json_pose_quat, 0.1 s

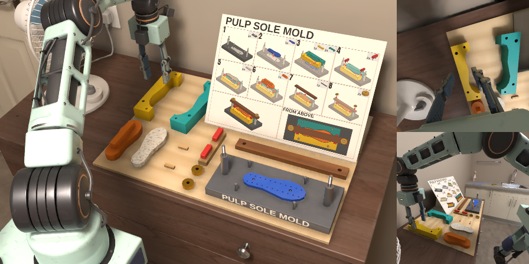R 665 185 88, -1 0 -100, -3 -100 0, 52. Base. Camera -317 -475 896, 65 36 -67, 42 -90 -8
{"arm": {"position": [0.665, 0.185, 0.088], "rotation": [0.001, 1.000, -0.013, -0.004], "gripper": 0.052}, "base": [0.000, 0.000, 0.000]}

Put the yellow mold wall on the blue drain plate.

{"arm": {"position": [0.666, 0.184, 0.079]}}
